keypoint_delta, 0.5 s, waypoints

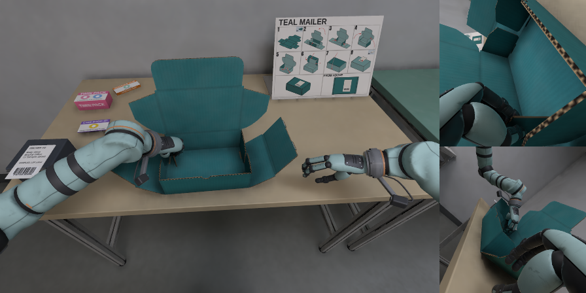R 237 443 289, -46 88 15, -85 -48 20, 29, tips 13 18 105, 18 60 105, 3 60 105. L -140 475 388, -20 90 38, -88 1 -47, 0, tips 12 -34 103, 17 -43 104, 3 -44 104. Base. Head 0 42. Camera 527, 0 75 66, 100 0 0

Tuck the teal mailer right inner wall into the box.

R510498598460486501463466502t500499500i500500500m500501500 L499505502500500498500500498t509473484i499518490m501508496
